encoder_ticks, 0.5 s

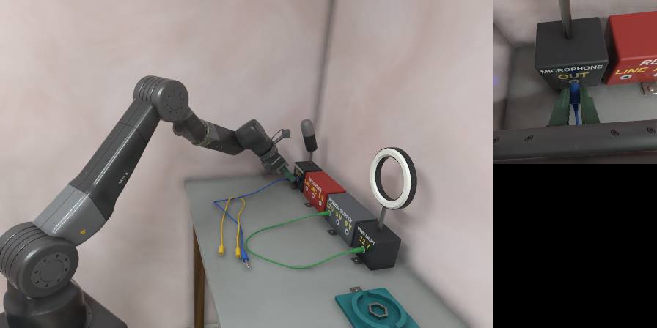R joints 1 57 57 -44 38 67, 838 -157 865, 52 -44 -73, -64 -77 0, 14. Torso joints 325. Base. Camera -183 -654 1373, 77 52 -39, 58 -81 6
2060,2700,2694,1549,2485,2813,14,325,0,0,2048

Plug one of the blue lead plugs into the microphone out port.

2070,2723,2651,1566,2488,2783,0,325,0,0,2048
